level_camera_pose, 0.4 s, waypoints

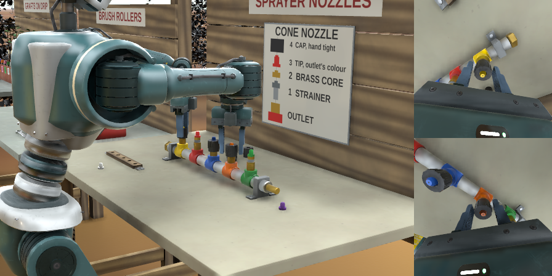R 71 399 1688, 0 100 1, 99 0 -17, 43. L -78 398 1929, 0 100 0, 26 0 97, 43. Base. Camera 499, 0 21 98, 100 0 0
R518600672500600501599500483043 L481600732500600500526500597043 B500500500

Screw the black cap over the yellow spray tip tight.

R518600672500600500598501482003 L481600732500600500526500597000
